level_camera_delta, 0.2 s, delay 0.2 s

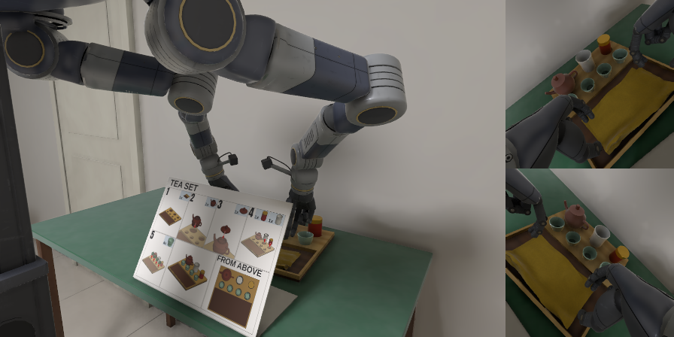R 101 375 852, -23 94 -25, 26 31 92, 43, tips 15 18 124, 24 75 126, 6 77 126, -10 40 66, -21 39 59. L -79 375 949, -10 94 -33, -65 -31 -69, 43, tips 15 -18 124, 24 -75 125, 6 -76 126, -10 -40 66, -21 -39 60. Base. Camera 470, 0 22 98, 100 0 0

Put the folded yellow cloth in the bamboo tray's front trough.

R501427492500500500499t500500500i500500500m500498500r500500500l501500499 L493427497500500500499t500500500i500501500m500501500r500500499l500500500 B500500500
